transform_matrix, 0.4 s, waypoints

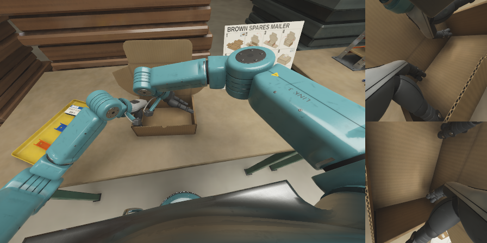R 496 -98 898, -31 -81 -50, 80 7 -60, 96, tips 16 -12 123, 22 106 124, 4 106 125. L 507 92 852, -2 -5 -100, -89 46 0, 96, tips 16 12 123, 21 -106 124, 4 -106 126. Base. Head -10 56. Camera 155 -13 1309, 55 -10 -83, -18 -98 0
right matrix: -0.518 0.798 -0.309 0.496 0.584 0.067 -0.809 -0.098 -0.625 -0.599 -0.501 0.898; gripper: 0.096; thumb: 0.016 -0.012 0.123; index: 0.022 0.106 0.124; middle: 0.004 0.106 0.125
left matrix: -0.462 -0.887 -0.024 0.507 -0.885 0.462 -0.046 0.092 0.052 -0.001 -0.999 0.852; gripper: 0.096; thumb: 0.016 0.012 0.123; index: 0.021 -0.106 0.124; middle: 0.004 -0.106 0.126
base: 0.000 0.000 0.000
head: -0.183 0.974

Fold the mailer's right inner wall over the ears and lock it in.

right matrix: -0.518 0.798 -0.309 0.495 0.584 0.066 -0.809 -0.097 -0.625 -0.599 -0.501 0.898
left matrix: -0.462 -0.886 -0.024 0.507 -0.885 0.463 -0.046 0.093 0.052 -0.001 -0.999 0.852; thumb: 0.015 0.012 0.123; index: 0.021 -0.106 0.125
base: 0.007 0.000 0.015
